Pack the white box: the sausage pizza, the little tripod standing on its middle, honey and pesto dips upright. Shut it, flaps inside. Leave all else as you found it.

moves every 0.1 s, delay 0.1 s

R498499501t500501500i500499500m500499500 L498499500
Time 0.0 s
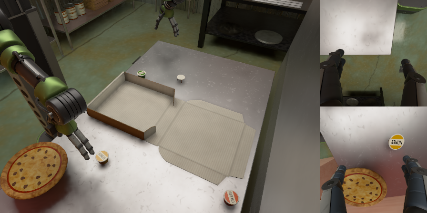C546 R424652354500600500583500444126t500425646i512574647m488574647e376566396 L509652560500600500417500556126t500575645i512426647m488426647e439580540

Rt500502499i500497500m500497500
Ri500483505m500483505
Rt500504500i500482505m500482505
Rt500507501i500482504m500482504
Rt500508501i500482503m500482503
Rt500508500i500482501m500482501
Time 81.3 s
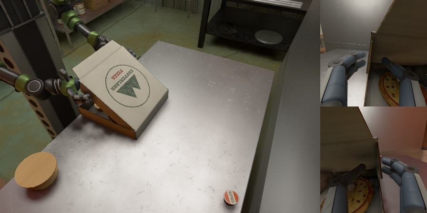C546 R432638400587494451451501413036t500473646i512526646m488526647e299613443 L465637456587489452452500412031t500525645i512476647m488477647e363616552

R453532501521509511500 L503503505496499493500t500495500i500505500m500506500
R450519489522515509500 L502502504497499495500t500495500i500505500m500506500
R456497474518519504500 Lt500495500i500505500m500506500
R471470462509521500500 Lt500495500i500505500m500506500
R485450455501522498500 Lt500495500i500505500m500506500
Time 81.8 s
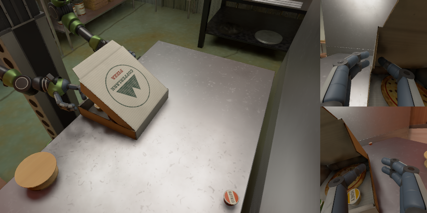C546 R414645396577517438436518426036t500473646i512526646m488526647e289603452 L465637458586480454453500412016t500517645i512483647m488485647e363617549

R495440454497525501500 Lt500495500i500505500m500506500
R499438456496528505500 Lt500495500i500505500m500506500
R506440464500528505500 Lt500495500i500505500m500506500
R514439474506527500500 Lt500495500i500505500
R528442492513521492500 Lt500497500i500505500m500502499
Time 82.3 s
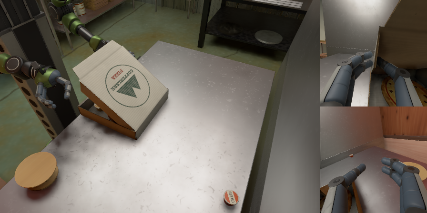C546 R412624379552518417415514450036t500473646i512526646m488526647e286604442 L466638458586480454453500412003t500511646i512489647m488492648e363617549

R543448516519512484500 Lt500500499i500505500
R555456535522503478500 Lt500493496i500504498m500509496
R561460544525499475500 Lt500485493i500509495m500514494
R562462547527499475500 Lt500480490i500512493m500518492
R562462547528500475500
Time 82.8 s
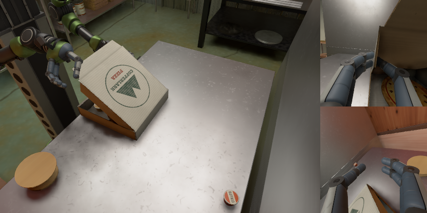C546 R431601386544532416416547474036t500473646i512526646m488526647e315623419 L466638458587480454453500412000t500509645i512494646m488494647e363617549

R559466550530500478500
R553472555532500481500
R539486562533499486500
R520503570533497492500
R504518575531496497500
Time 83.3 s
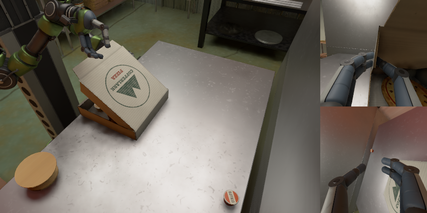C546 R453591406555549433432574499036t500473646i512526646m488526647e345629423 L466638458587481454453500412000t500508645i512494646m488494647e363617549

R495525577530496501500
R492527574527498503500
R493524567524499504500
R493522556519501504500
R493520545515501503500
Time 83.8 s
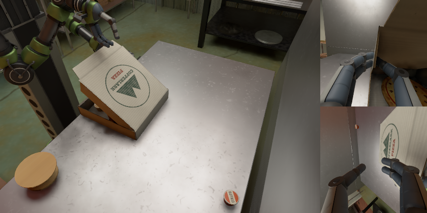C546 R453601441557573462432568529036t500473646i512526646m488526647e356628430 L466638458587481454453500412000t500508645i512494646m488494647e363617549

R491519532510501503500
R489520521
R488522512
R488524507
R491525503
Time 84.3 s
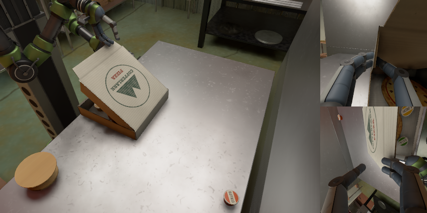C546 R449610452554578470431562537035t500473646i512526646m488525647e354628429 L466638458587481454453500412000t500508645i512494646m488494647e363617549

R496527501i500501501m500502500
R502527497i500502501
R508526494
R514524491i500504501m500505501
R519520489i500505502m500506502
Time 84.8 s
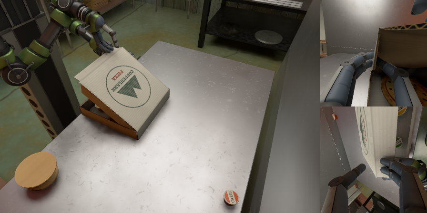C546 R449620452554579471431562537033t500473646i512523645m488523645e350629426 L466639458587481454453500412000t500508645i512494646m488493648e363617549

R522515487i500506502m500506502
R523509487i500506502m500506503
R519504488i500501500m500503502
R513501492
R506501496501500501500i500499500m500499501 Lt500483491m500519491
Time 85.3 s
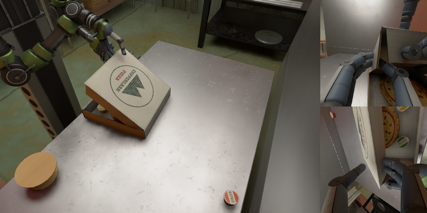C546 R456624448554579471430561537039t500473646i512528647m488530647e351629426 L466638458587481454453500412000t500508645i512494646m488493648e363617549

R502502499503500504500i500499500m500498501
R499502500505500509500i500498500m500497501
R497502501507500514500
R496502502509500517500m500497500
R496502502510501518500m500497500
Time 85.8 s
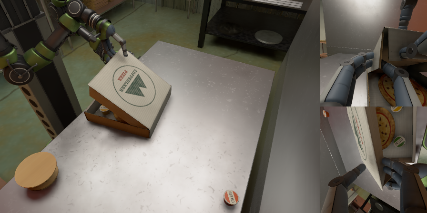C546 R456625448546585475425553540038t500473646i512527647m488529647e354628428 L466638458587481454453500412000t500508645i512494646m488493648e363617549

R496501502509500517500m500497500
R496501502507500514500m500497500
R497500501505500509500
Rm500497499
hold
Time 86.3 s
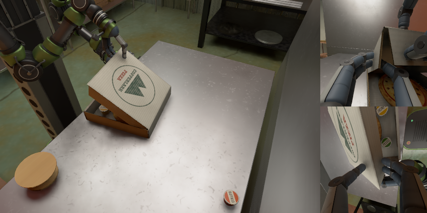C546 R454626449525596486416529545036t500473646i512526647m488526647e363627432 L466638458587481454453500412000t500508645i512494646m488493648e363617549

hold
R500499499
hold
Rt500501500i500499500 Lt500487493i500508496m500515493
R500500499499499499500t500505499i500496499m500496499 L498499500t500495498i500503499m500505498
R499501499499497498500t500506499i500495499m500495499 L497500501500501500500t500501500i500499500m500499500
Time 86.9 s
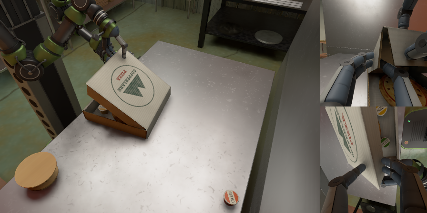C546 R454626450525596487416528545035t500474646i512525647m488526647e363627432 L466638458587481454453500412000t500509645i512494646m488493648e363617549

R498502498499495497500m500494499 L490510505501500502500t500502500i500498500m500498500
R497503498498494496500t500505499 L483521511503499504500t500503500i500497500m500497500
R497503498498494496500m500495499 L479532520505495506500t500503500i500496500m500496500
R497503499498494496500t500504499m500496499 L482534529506491507500t500512499i500488500m500487499
R498503499499495497500t500502499i500498499m500497499 L499521535505486505500t500514499i500487501m500487499
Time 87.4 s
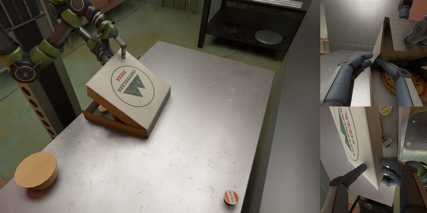C546 R454627449530594487414533538032t500476645i512524646m488525646e358628429 L461646464589488457457502410011t500516646i512488646m488487648e361614554

R498504499499495497500t500501500i500499500m500498500 L519504538504481501500t500510500
R494511500498497494500t500501500m500499500 L534490539503478499500t500503500
R490520502496498491500 L540484538503477498500
R485530504495499487500 L536484534502479498500
R483536506494499485500t500501499i500499500 L529486527502483498500
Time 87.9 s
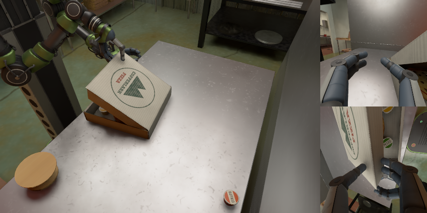C546 R452631450538591485415541534033t500474646i512524647m488525646e352629426 L471645479598489481481506402030t500525645i512478647m488477647e356613551

R483540506494500483500m500499500 L518491518
R485540506494500484500m500500501 L509495509501495499500
R488538505495499486500t500504499i500498499m500498500
R490535504496499489500t500506499i500496499m500496499
R493530503 L500500500
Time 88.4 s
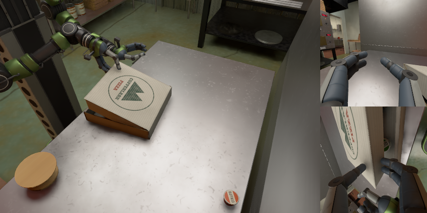C546 R446647452557579478426561529033t500474645i512524646m488525647e337628415 L477642485599488492493507401030t500525645i512478647m488477647e355614547

R495525502499500498500
R497517501502500505500
R499510500504500512500m500497499
R500504499508501520500t500504499i500497499
R501503499510501525500m500498499
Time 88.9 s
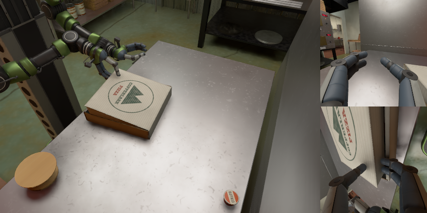C546 R444655452551584480422555531032t500475645i512524646m488525646e336628414 L477642485599488492493507400030t500525645i512478647m488477647e355614547

R502503500512503528500t500502500
R503504501512505528500i500498500
R504504501513508528500t500502500m500498500
R505505501513510527500
R505505501512511524500
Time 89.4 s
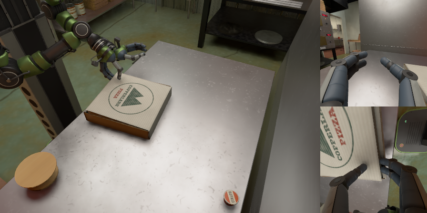C546 R445658453513599494412514545029t500477645i512522646m488523646e349629424 L477642485599488493493507400030t500525645i512478647m488477647e355614547

R504504501511510521500t500499500i500501500
R503503500509508516500t500497501i500503501m500502501
R502502500506506511500
Ri500502500
Rt500497501m500501500
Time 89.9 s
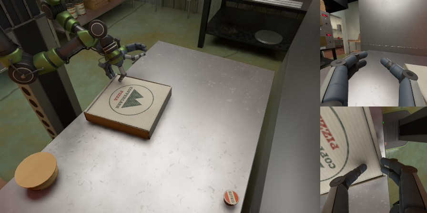C546 R446659453491599506417489554031t500476645i512524647m488524647e360628429 L477642485599488492493507400030t500525645i512478647m488477647e355614547

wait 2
R499501499500500500500t500497500
R499499499
R499491499t500497500
R499480499
R496466498498500496500t500501500
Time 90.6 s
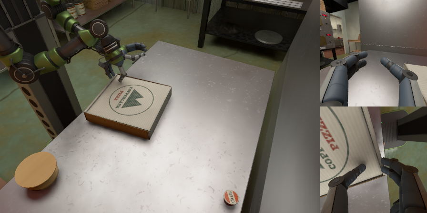C546 R446656453490599506417489555035t500473645i512525646m488524647e361628429 L477642485599488492493507400030t500525645i512478647m488477647e355614547

R492458496496499493500
R487457494493498489500
R485463493492498488500
R486472494493498489500
R489480495494498491500
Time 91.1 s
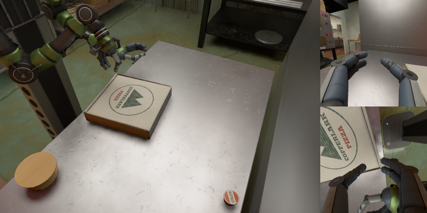C546 R442641451504600498415505553033t500474645i512525646m488524647e357628428 L477642485599488492493507400030t500525645i512478647m488477647e355614547

R493488496
R497494498
hold
hold
hold
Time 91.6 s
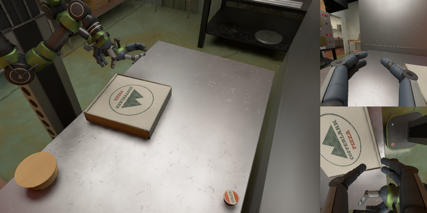C546 R440638450509599495415510552033t500474645i512525646m488524647e355628428 L477642485599488492493507400030t500525645i512478647m488477647e355614547

hold
hold
hold
hold
hold
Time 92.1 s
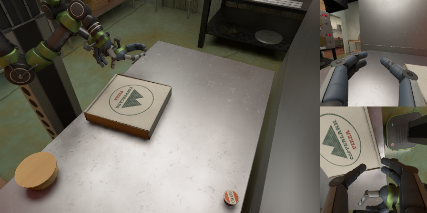C546 R440638450509599495415510552033t500474645i512525646m488524647e355628428 L477642485599488492493507400030t500525645i512478647m488477647e355614547

done
